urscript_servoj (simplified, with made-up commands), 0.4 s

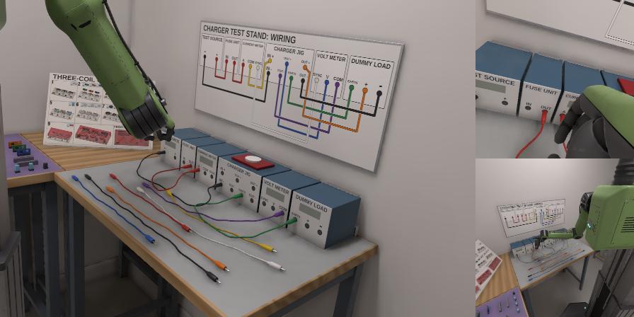R joints -5 33 104 -77 89, 456 -409 150, 28 11 -95, 28 -96 -3, 7, tips 17 31 106, 18 63 108, 7 43 74, -10 40 66. Torso joints 918. Base. Camera -843 -336 536, 92 -25 -31, -22 -97 11
servoj([-0.0882, 0.5821, 1.8186, -1.3437, 1.5620])
rq_move(238)
set_thumb([0.017, 0.031, 0.106])
set_index([0.018, 0.063, 0.108])
set_middle([0.007, 0.043, 0.074])
set_ring([-0.010, 0.040, 0.066])
set_torso([0.918])
set_base([0.000, 0.000, 0.0000])

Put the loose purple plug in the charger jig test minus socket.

servoj([-0.0896, 0.5798, 1.8179, -1.3421, 1.5617])
rq_move(237)
set_thumb([0.018, 0.031, 0.107])
set_index([0.017, 0.063, 0.108])
set_torso([0.874])
set_base([0.000, 0.000, 0.0005])
